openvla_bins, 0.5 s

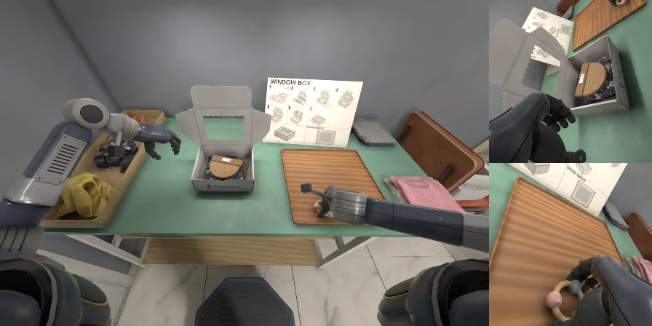R 290 159 611, 0 66 75, 52 -64 57, 63, tips 16 7 125, 22 83 125, 4 88 125, -12 79 122, -28 81 109. L -272 -33 585, -9 53 84, -87 37 -32, 43, tips 15 -18 125, 21 -76 126, 4 -76 126, -12 -76 122, -27 -78 110. Base. Head 0 49. Camera 584, 0 -66 -75

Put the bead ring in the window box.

128 117 116 128 128 128 127 128 128 128 128 128 128 128 128 128 128 128 128 128 128 128 128 128 128 128 128 128 113 128 128 128 128 128 128 128 128 128 128 128 128 128 128 128 128 128 128 128 128
